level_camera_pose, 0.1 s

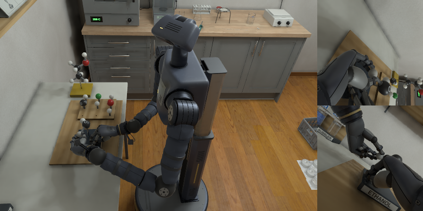R -297 995 836, -67 72 -18, -70 -70 -17, 0, tips 15 52 121, 26 52 126, 7 55 126, -10 42 59, -22 40 54. L -355 920 818, -19 8 98, 79 -57 20, 21, tips 15 -27 124, 24 -63 125, 6 -63 125, -10 -42 56, -22 -41 51. Base. Camera 1038, 2 65 76, 100 -4 0
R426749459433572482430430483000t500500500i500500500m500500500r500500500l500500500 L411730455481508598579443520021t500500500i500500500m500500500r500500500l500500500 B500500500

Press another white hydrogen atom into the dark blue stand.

R425752459434573483429432482000t501497501i497492498m499493497l501501500 L411730454481508598579442520007t501489497i499506498m500504498
